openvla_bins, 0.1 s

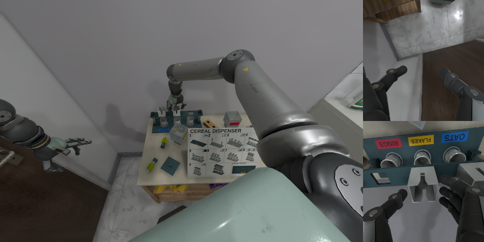R -35 -92 847, -2 44 90, -100 4 -4, 59, tips 0 -40 145, 23 37 147, 0 37 147, -23 37 147. L -512 179 551, 0 67 75, -30 71 -64, 60, tips 0 40 145, 23 -103 129, 0 -38 147, -23 -102 129. Base. Head -25 48. Camera 756, 0 -67 -75

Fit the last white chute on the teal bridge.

137 124 120 126 127 126 124 128 127 128 128 129 128 128 129 128 128 129 128 128 128 128 128 128 128 124 128 128 128 128 128 128 128 128 128 128 128 128 128 128 128 128 128
